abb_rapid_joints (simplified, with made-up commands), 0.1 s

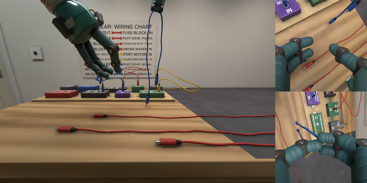R joints 147 62 -83 98 107 -83 76, 518 -57 302, 39 17 -90, 92 -12 37, 0, tips 0 -7 129, 12 3 130, -12 3 131. L joints 109 78 -67 132 -92 59 -38, 454 74 130, 33 -47 -82, -58 -79 22, 26, tips 0 22 146, 12 -21 146, -12 -21 147. Torso joints 397. Base. Head 0 13. Camera 191 0 126, 98 0 -22, 0 -100 0
T_ROB_R: MoveAbsJ [147.0,61.5,-82.9,98.4,107.4,-82.9,75.6], v10, fine, tool0;
T_ROB_R: g_MoveTo 0.0;
T_ROB_R: Set_thumb [0.0,-6.7,129.2];
T_ROB_R: Set_index [11.5,2.6,130.4];
T_ROB_R: Set_middle [-11.5,3.2,130.7];
T_ROB_L: MoveAbsJ [108.9,78.4,-66.5,132.2,-92.4,58.6,-38.2], v10, fine, tool0;
T_ROB_L: g_MoveTo 25.9;
T_ROB_L: Set_thumb [0.0,22.1,145.9];
T_ROB_L: Set_index [11.5,-21.0,146.5];
T_ROB_L: Set_middle [-11.5,-20.7,146.8];
Set_torso [397.2];
Set_base [0.0,0.0,0.0];
Set_head [0.0,12.5];

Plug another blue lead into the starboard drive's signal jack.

T_ROB_R: MoveAbsJ [146.7,61.0,-83.0,99.2,106.8,-82.1,76.7], v50, fine, tool0;
T_ROB_R: Set_thumb [0.0,-2.2,127.0];
T_ROB_R: Set_index [11.5,-0.6,128.3];
T_ROB_R: Set_middle [-11.5,0.0,128.7];
T_ROB_L: MoveAbsJ [108.2,76.7,-67.2,132.2,-95.0,58.4,-36.6], v80, fine, tool0;
T_ROB_L: g_MoveTo 25.5;
T_ROB_L: Set_thumb [0.0,22.2,145.9];
T_ROB_L: Set_index [11.5,-21.2,146.4];
T_ROB_L: Set_middle [-11.5,-20.7,146.7];
